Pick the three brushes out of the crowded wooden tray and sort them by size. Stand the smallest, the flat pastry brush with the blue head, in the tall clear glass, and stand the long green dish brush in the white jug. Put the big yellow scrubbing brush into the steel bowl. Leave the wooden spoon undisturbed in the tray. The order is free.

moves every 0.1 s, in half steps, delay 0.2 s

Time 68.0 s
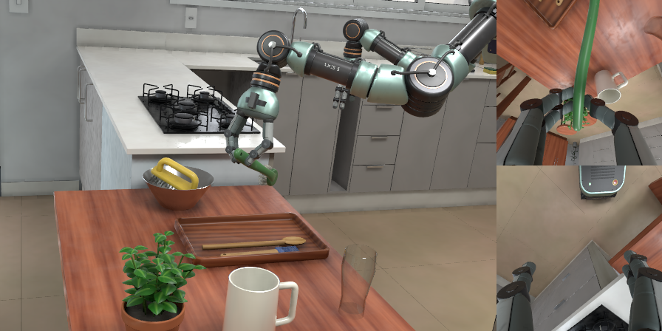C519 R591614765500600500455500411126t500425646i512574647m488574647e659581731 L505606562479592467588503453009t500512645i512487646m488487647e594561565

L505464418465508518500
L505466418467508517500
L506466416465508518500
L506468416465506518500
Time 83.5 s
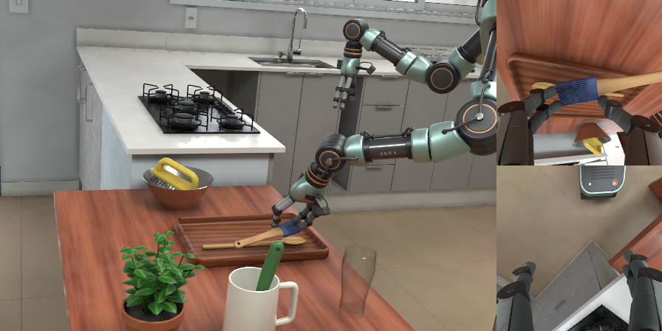C519 R591614765500600500455500411126t500425646i512574647m488574647e659581731 L537659605466588533416488447056t500536646i512460647m488466647e627579563

L508470469526474517500
L508468469526474517500
L510468470524474516500
L510466468524472516500
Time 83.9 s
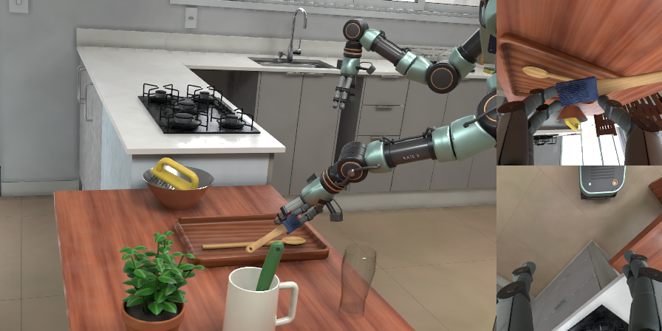C519 R591614765500600500455500411126t500425646i512574647m488574647e659581731 L537653599451578540428490432056t500536646i512460647m488466647e633571551

L510464468524472516500
L510464470524472516500
L512462470524472516500
L512460468524470516500
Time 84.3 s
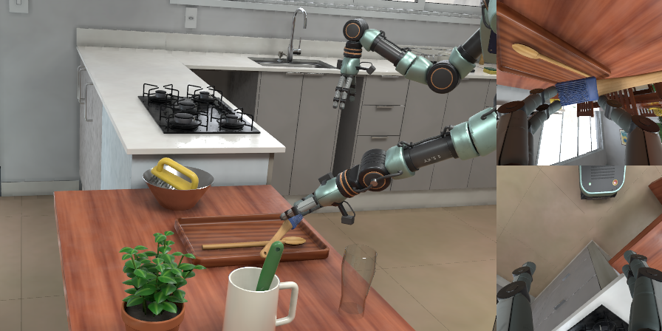C519 R591614765500600500455500411126t500425646i512574647m488574647e659581731 L539646591434563541446497416056t500536646i512460647m488466647e637564544

L512458468524470516500
L512458468522470516500
L514458469522470516500
L514456469522470516500
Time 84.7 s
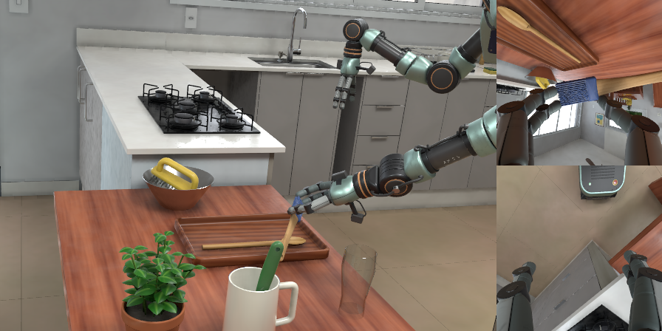C519 R591614765500600500455500411126t500425646i512574647m488574647e659581731 L540638585420548535464508407056t500536646i512460647m488466647e641558539

L516456469522470516500
L517454468522470516500
L517454468523470514500
L517454468523470514500
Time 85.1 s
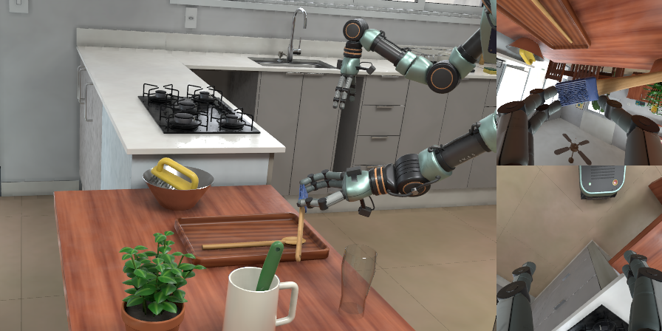C519 R591614765500600500455500411126t500425646i512574647m488574647e659581731 L543629578409534523483521404056t500536646i512460647m488466647e644553536

L517456468522470516500
L517456468522470516500
L518456470523470514500
L517456472523470514500
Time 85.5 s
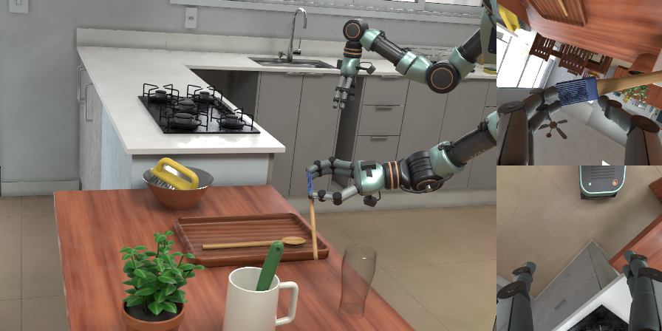C519 R591614765500600500455500411126t500425646i512574647m488574647e659581731 L546619570403522507501536407056t500536646i512460647m488466647e646548533

L518456470521468513500
L520458471521468513500
L519460473522470516500
L519462473522470516500
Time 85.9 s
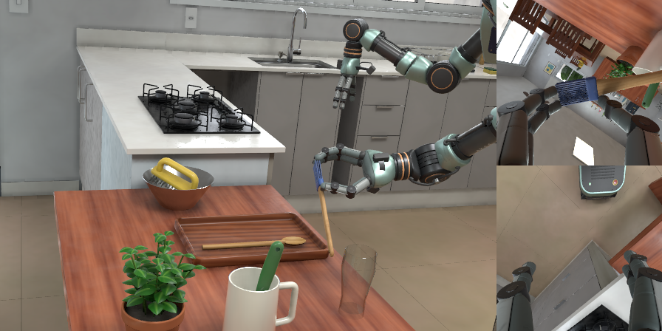C519 R591614765500600500455500411126t500425646i512574647m488574647e659581731 L549611563402514488517552416056t500536646i512460647m488466647e646545532

L521462473523468514500
L523466474524468512500
L523470476524470512500
L524474476524470512500
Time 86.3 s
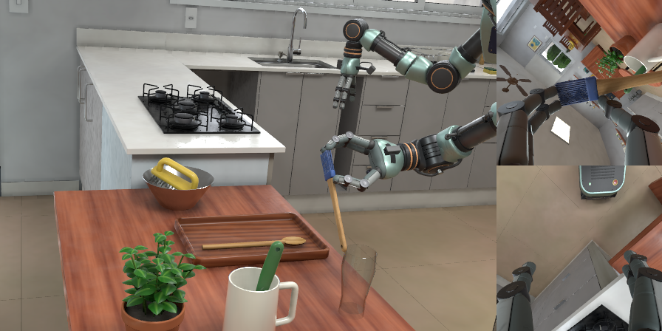C519 R591614765500600500455500411126t500425646i512574647m488574647e659581731 L553603557405508469528567431056t500536646i512460647m488466647e646544531

L526478479524470512500
L526482479524470512500
L528486479526470510500
L527492481526470510500
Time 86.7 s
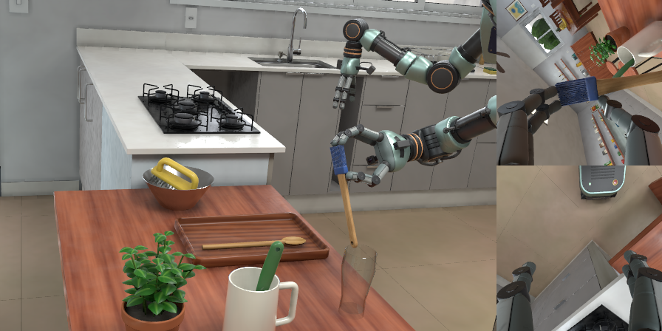C519 R591614765500600500455500411126t500425646i512574647m488574647e659581731 L557599552413508451535580451056t500536646i512460647m488466647e645543531

L528498484525470508500
L530500485527470509500
L530502486526472510500
L529506488526472510500
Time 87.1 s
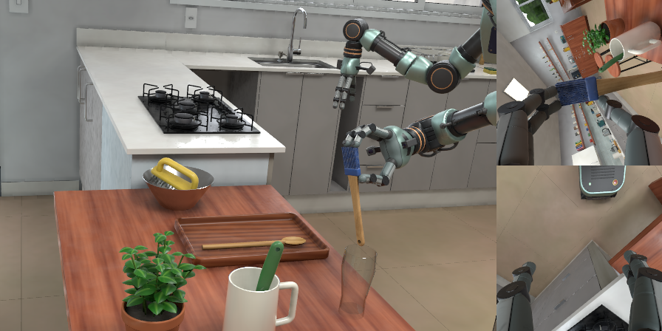C519 R591614765500600500455500411126t500425646i512574647m488574647e659581731 L563598547425514435538589475056t500536646i512460647m488466647e644544531

L528508492523474507500
L525506493519478506500
L520504496513484506500
L513502498509490505500
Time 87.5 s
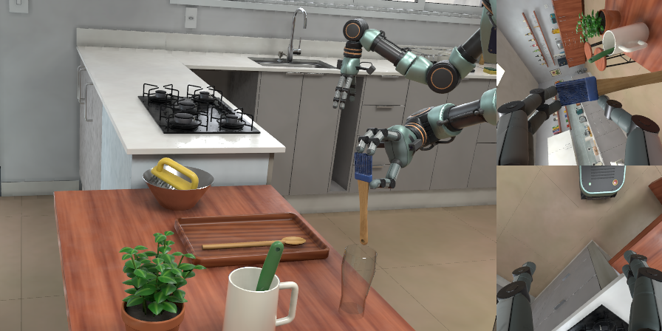C519 R591614765500600500455500411126t500425646i512574647m488574647e659581731 L569600545438522425535594498056t500536646i512460647m488466647e643546532

L508500501
hold
hold
hold
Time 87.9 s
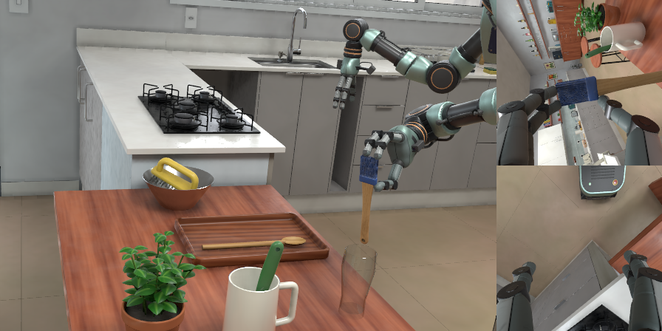C519 R591614765500600500455500411126t500425646i512574647m488574647e659581731 L571601544442524423532595505056t500536646i512460647m488466647e643546532

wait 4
L504506501496500501500
L502518501494500500500
L504540501491500501500
L504560501491502501500
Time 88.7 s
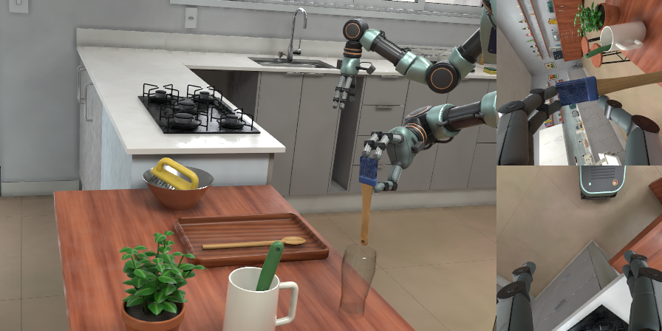C519 R591614765500600500455500411126t500425646i512574647m488574647e659581731 L571601544441523422532595504056t500536646i512460647m488466647e645548533

L506578502
L501584503
L501590503
L502586501
